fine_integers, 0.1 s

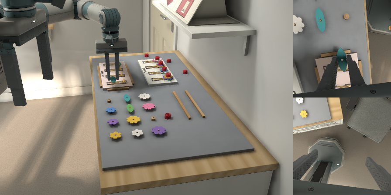R 396 -195 311, 0 0 -100, 0 -100 0, 128. L 416 407 76, -1 -1 -100, -94 -33 1, 25. Base. Camera 753 -792 616, -14 88 -46, 99 15 -1
39609,-19452,31146,31416,6,-30,12800,41577,40721,7570,25567,-18092,-16,2500,0,0,0

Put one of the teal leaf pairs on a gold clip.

39617,-19477,31136,31418,4,-36,12800,41017,47380,7544,25627,-18138,19,2001,-9,-10,0
